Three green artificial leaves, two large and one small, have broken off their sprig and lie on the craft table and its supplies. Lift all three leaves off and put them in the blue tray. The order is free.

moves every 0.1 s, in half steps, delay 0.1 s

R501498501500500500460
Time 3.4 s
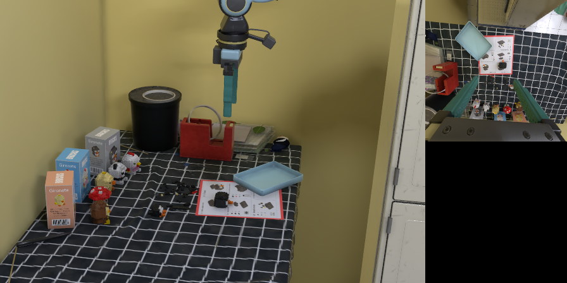C523 R514642632501600501485501401080e598548637

R506502511500500500460
R512510528500502500460
R521520552
R529530572500504500500
R535536589500506500500
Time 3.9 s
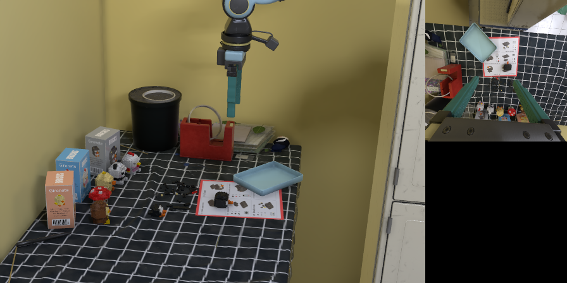C523 R517645640501600501484501401080e600547639

R536538593500506500460
R538538595500506500460
R538538595501508501460
R538536595501508501460
R538538595500506500460
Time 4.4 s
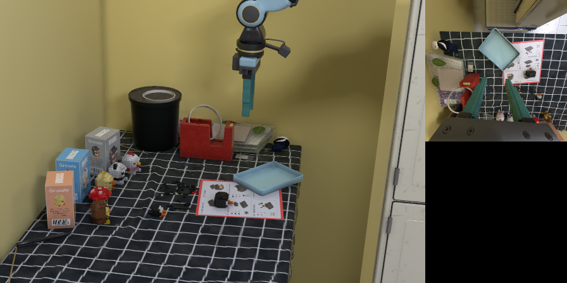C523 R527656665500600500477501403037e603546648

R538538595500506500467
R538538595500508500500
R538542595500508500500
R536546590501506501500
R533554582501504501500
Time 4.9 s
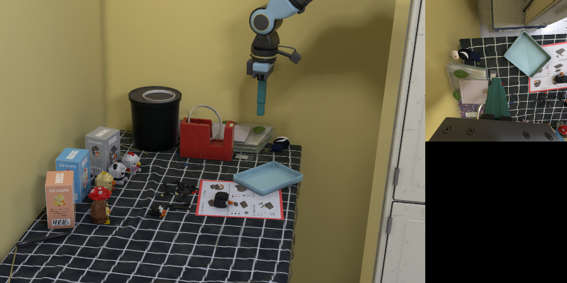C523 R537667691501600500471500404000e603549659

R529562572500504500500
R521562552
R512550528
R506532511
R503516503
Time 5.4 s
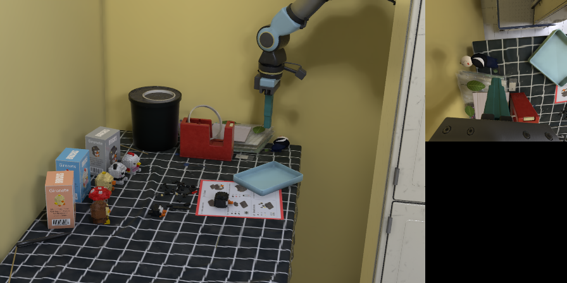C523 R543682705500600499469500405000e599556670

R500506500
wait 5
R501498499
hold
R501498499
hold
hold
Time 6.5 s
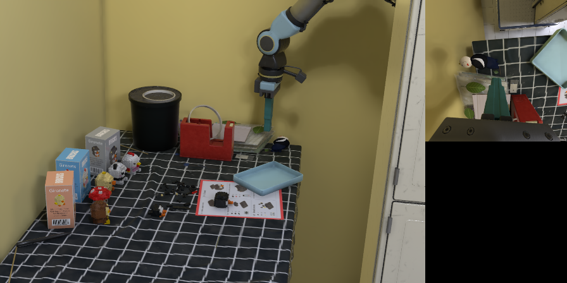C523 R543684705500600500469500405000e598557671

R504516501500504500500
R507534501
R507552501500504500500
R503558503
R501546501
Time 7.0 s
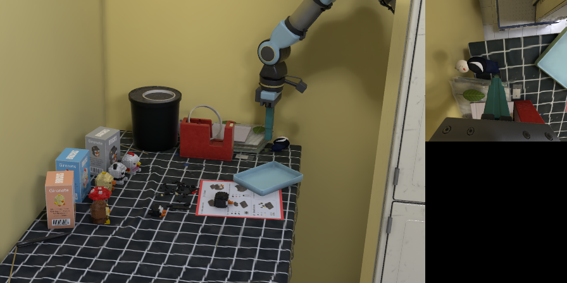C523 R544692705500600500466500406000e595560673

R500528500
R501516499
R501512501
R503506506
R506506508
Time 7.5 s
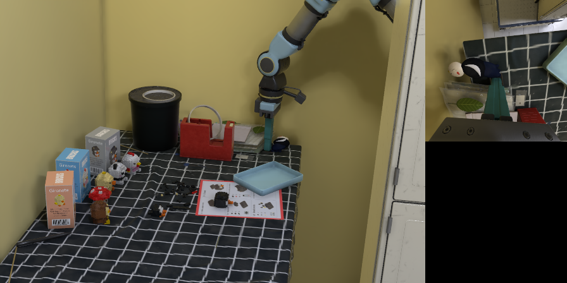C523 R544698705500600500466500406000e592564675

R508506512
R509506517
R509506517
R508504515
R506500511
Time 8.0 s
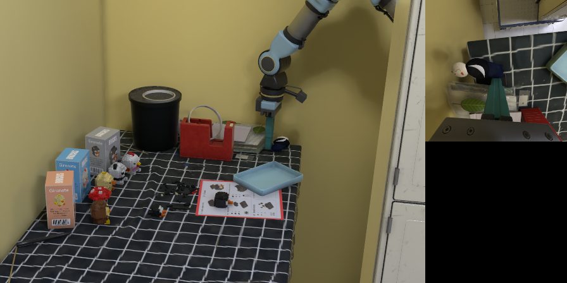C523 R545698707500600499466499406000e593564677

R505496507
R501494499
R498492493501500501522
hold
hold
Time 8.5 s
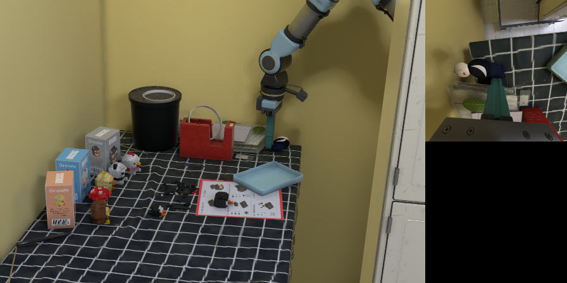C523 R545697707500600500466500406003e593564676

hold
hold
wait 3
R501500501
R500504503
R501506501
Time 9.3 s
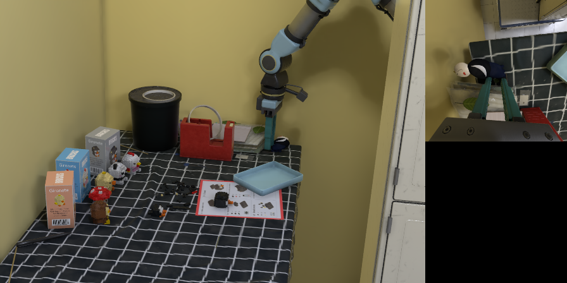C523 R545697708500600500466500406022e593564676

R500508500
R500506500
R500504500
hold
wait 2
R501500499500500500497
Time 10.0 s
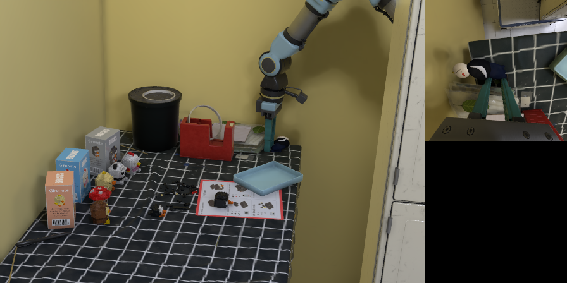C523 R545699708500600500466500406022e592565677

hold
hold
R501500501500500500497
hold
hold
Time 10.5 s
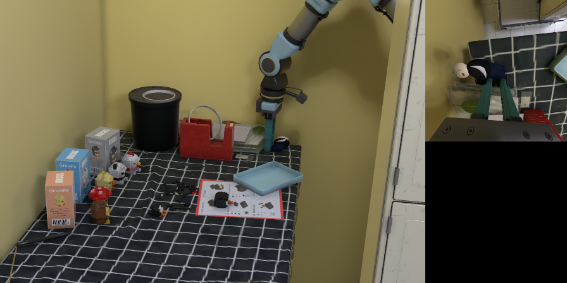C523 R545699708500600500466500406017e592565677

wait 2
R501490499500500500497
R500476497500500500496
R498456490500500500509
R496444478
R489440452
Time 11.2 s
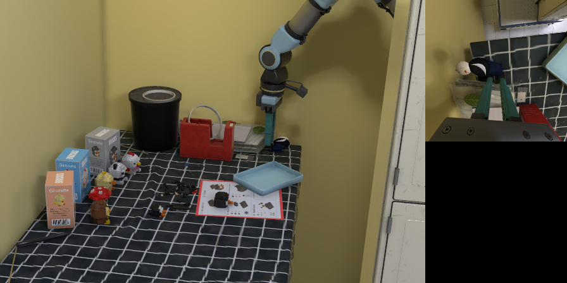C523 R545693706500600500466500406017e594562675

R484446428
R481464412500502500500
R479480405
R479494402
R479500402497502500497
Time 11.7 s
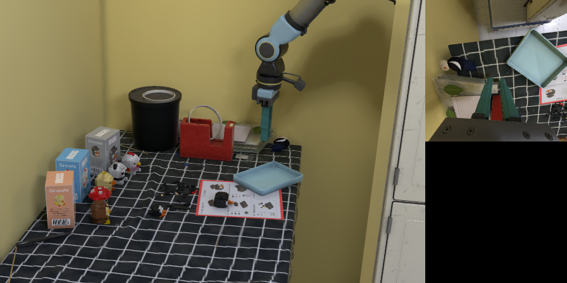C523 R540683685500600501465501406016e597554661

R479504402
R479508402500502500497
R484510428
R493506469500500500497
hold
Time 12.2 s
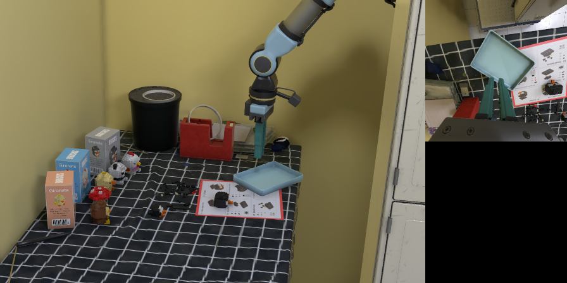C523 R535685663500600501464501407005e593553649

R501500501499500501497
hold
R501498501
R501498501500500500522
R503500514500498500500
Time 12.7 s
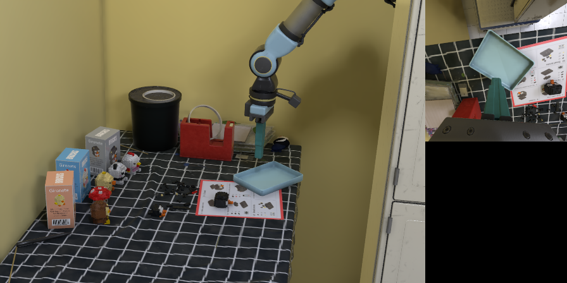C523 R535685663500600500464500407000e593553650

R507500531500496500500
R512498555500492500500
R517496573500490500500
R517496579500488500500
R516498572500488500500
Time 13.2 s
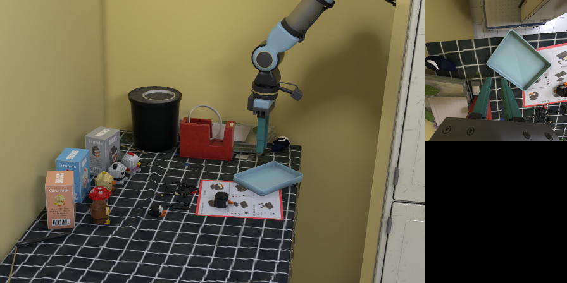C523 R538685676500600500470500405022e595554656

R512498555501492499500
R510498536501496499500
R505500518
R502500510500498500500
hold
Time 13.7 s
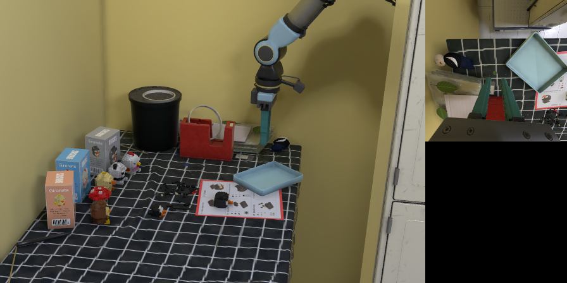C523 R540685686500600500475500403022e596555663

R501498501
hold
hold
R501514501500498500500
R504532501500496500500
R504548501500496500500
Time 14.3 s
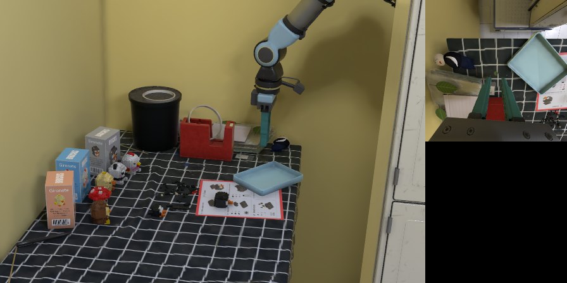C523 R540687687501600500477500403022e596555664

R503554503
R501544501
R501528499
R501516499501498501500
R501512501
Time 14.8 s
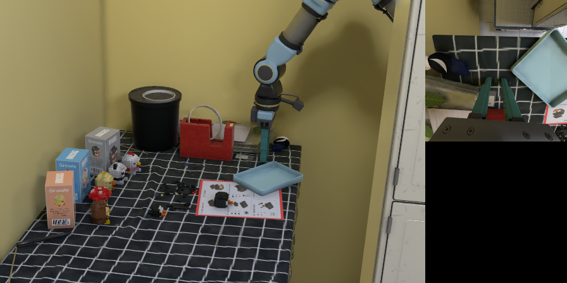C523 R541698687500600500478500402022e590561667

R500506500
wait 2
R500502500
R500500500500500500497
R500500500500500500496
hold
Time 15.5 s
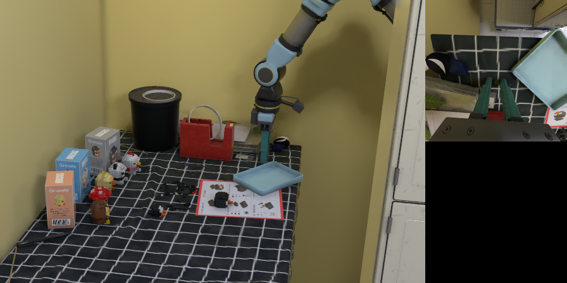C523 R541699687501600500479500402019e589562667

R500500500500500500497
hold
R500500500500502503497
hold
R500500500500500500497
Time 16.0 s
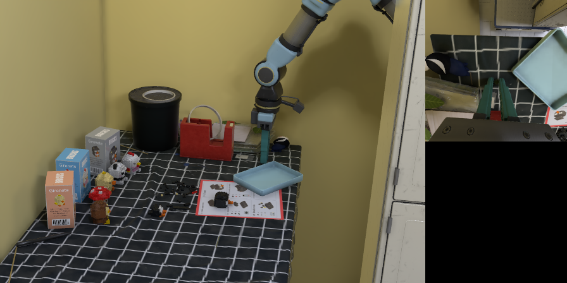C523 R541699687500600500478500402013e589562667

hold
hold
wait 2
R500490497
R500476497
R498454490
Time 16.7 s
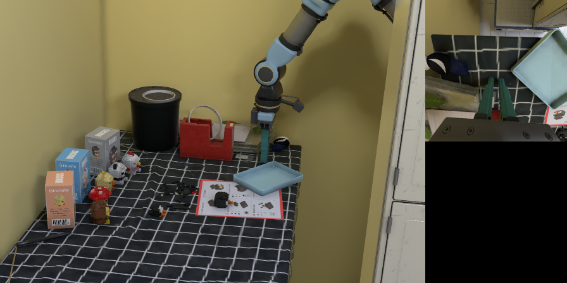C523 R541698687500600500479500402011e589562667

R496440480
R491436454
R484444428
R481468409500502500500
R477494400
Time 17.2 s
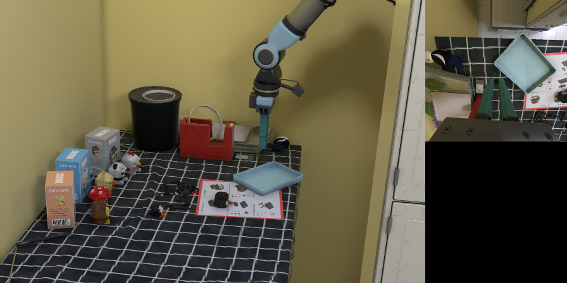C523 R538683675500600500478500402011e596554658

R480516406499502499500
R482528419
R488534448
R493532475
R500520492
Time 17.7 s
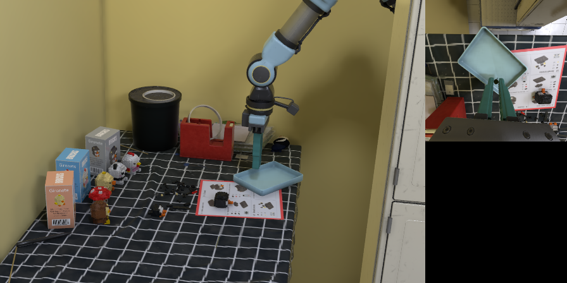C523 R533690655501600500477500403011e590555648

hold
hold
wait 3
R500498503
hold
hold
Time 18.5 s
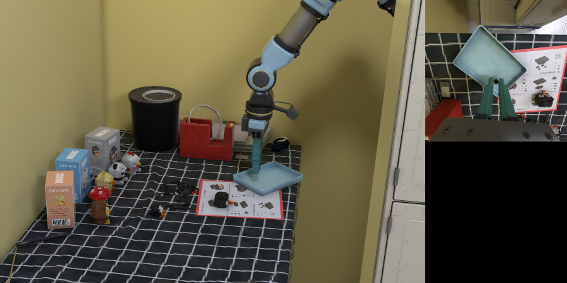C523 R533691655500600500477500403011e588557648

hold
R501510501
R503522500
R503526500
R500522500
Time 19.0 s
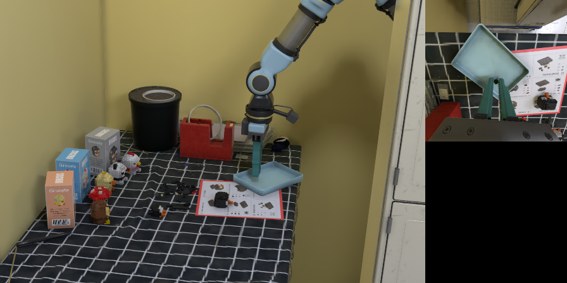C523 R533694655501600500477500403011e587558648

R500516500
R500508500501500501508
R500502500
hold
hold
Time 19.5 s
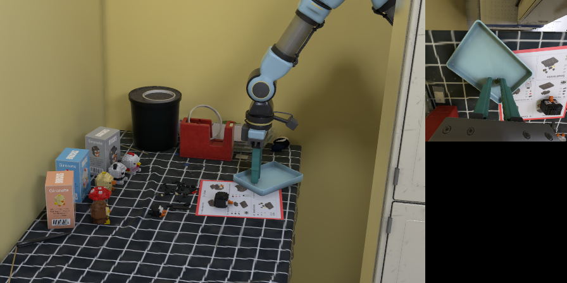C523 R533698655500600501477501403019e585560648

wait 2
R500482503
R503462508
R507442525
R510436545504500498492
R516446569507500498500
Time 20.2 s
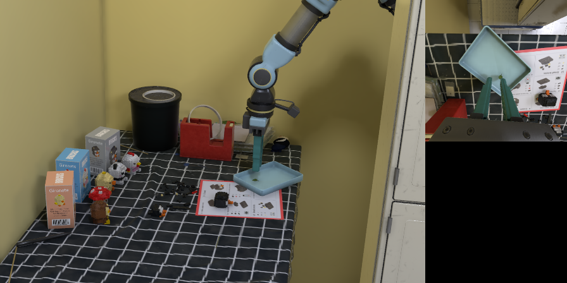C523 R534689659500600501477501403019e589556649

R518464587508500497500
R515478598511500497500
R509486603511502497500
R494488604511502497500
R483490601511500497500
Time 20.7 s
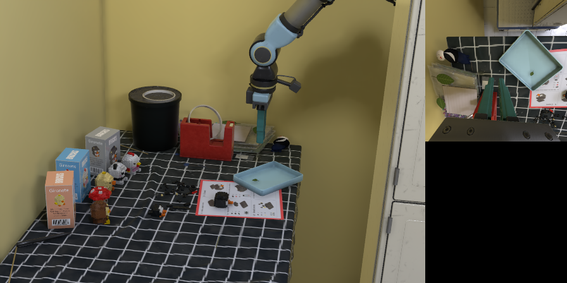C523 R537681683503600510476510403011e595553654

R470488595513500498500
R463488591511500500500
R458490581508500500500
R459492571506500500500
R470494551
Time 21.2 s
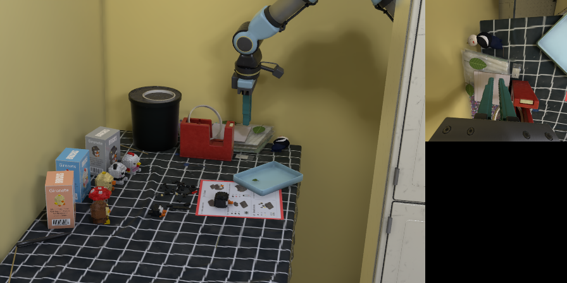C523 R527679708505598518477519405011e589560662

R482494532
R491496516
R496498507
R497498503
hold
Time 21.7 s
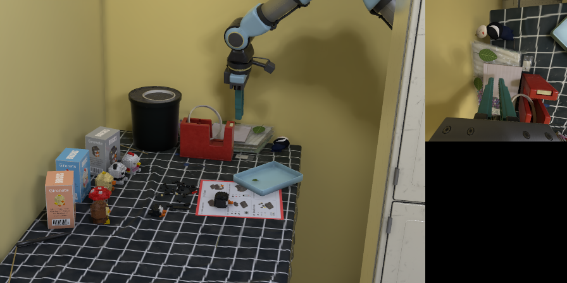C523 R524678714505598519477520405011e586565666

hold
R501498499
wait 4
R501498499
hold
hold
hold
R503502514
R506508532
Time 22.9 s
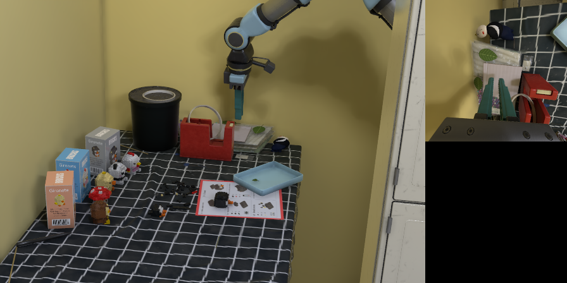C523 R523678714504598519477520405011e586565666

R508514553
R509520568
R508530562
R508538545
R504532525
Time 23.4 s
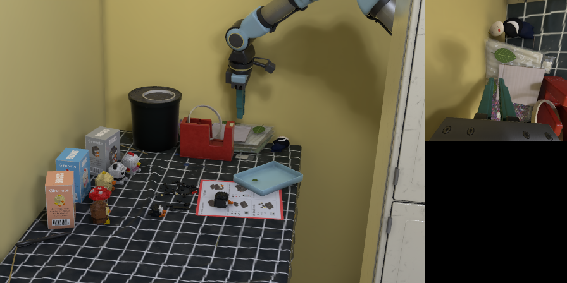C523 R525683728505598519477519405011e585570674

R503524508
R501516501
R501512499
hold
R501500499501500499500
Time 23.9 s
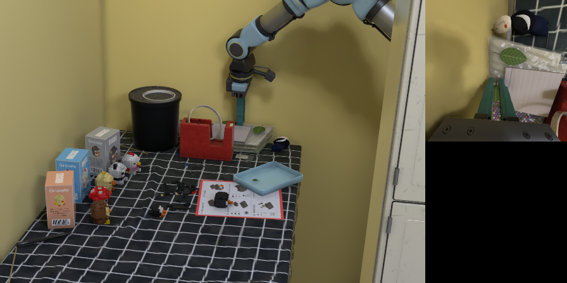C523 R526690731504598519477519405011e583574677

R500498500
R500498500500500500497
hold
R501498499500500500497
hold
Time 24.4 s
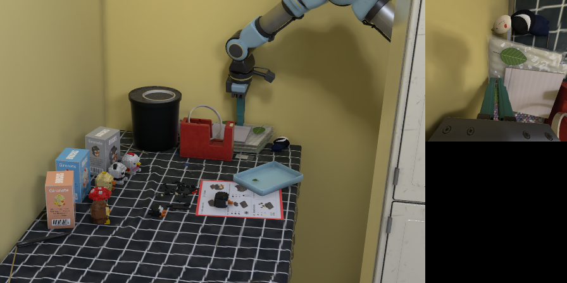C523 R526690731505598519477520405005e583575677

hold
hold
hold
hold
R500492500
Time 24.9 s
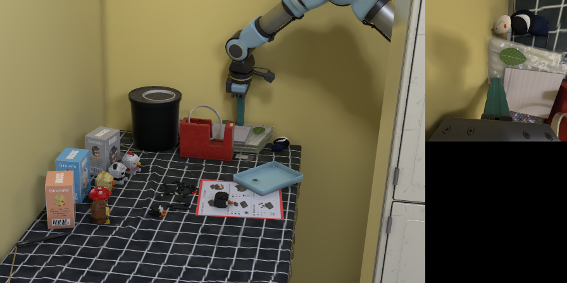C523 R526690731505598519477520405000e582575677

R500486500
R500486500
R501490501500500500510
hold
R501496499
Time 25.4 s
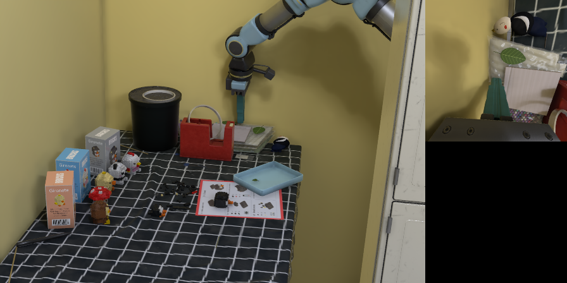C523 R526688731505598519477520405003e583574676

hold
hold
hold
R499502501
R497506503
R497508503
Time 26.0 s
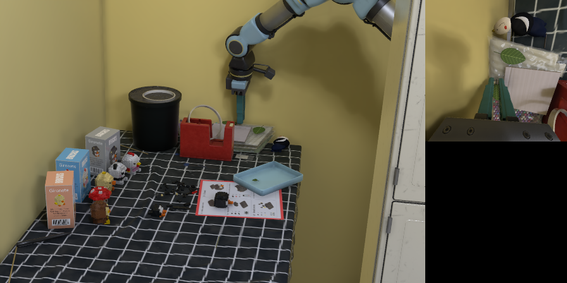C523 R526688731505598519477520405010e583574676

R499510501
R500510500
R503508500
hold
hold
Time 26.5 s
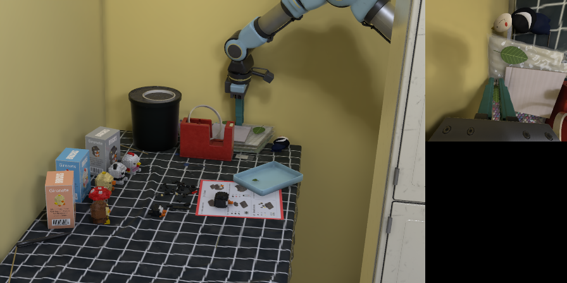C523 R525691732505598519477520405010e582576677

R500498500500500500497
hold
hold
R501498499500500500497
hold
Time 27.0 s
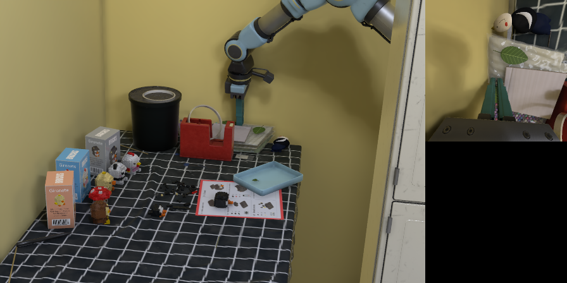C523 R525691732505598519477520405004e582576677

hold
hold
hold
R501488499501500501508
R501474496
R506456481
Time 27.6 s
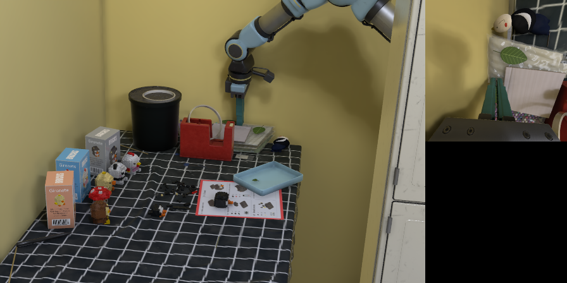C523 R525689731505598520477520405003e582575677

R514446464
R523452437497508500500
R530468417496518502500
R532484409494528503500
R530496414494534503500
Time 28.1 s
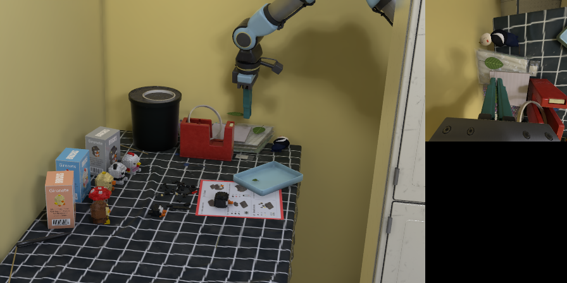C523 R530679716505598518468519407003e588563668

R526504421494534503500
R524504427496534504500
R521504430495536506500
R518504430495536506500
R518506433494534503500
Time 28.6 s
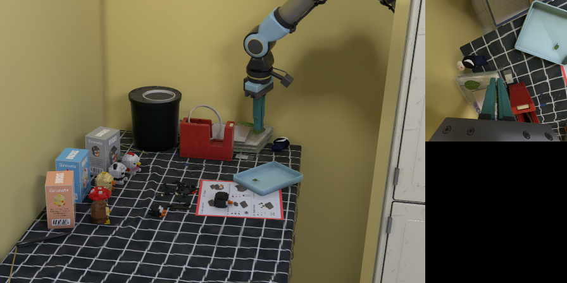C523 R537680695505599512439513422003e592556656

R516504433494534503500
R513504433493534505500
R511504432495534506500
R510504430496534504500
R507506428494536503500
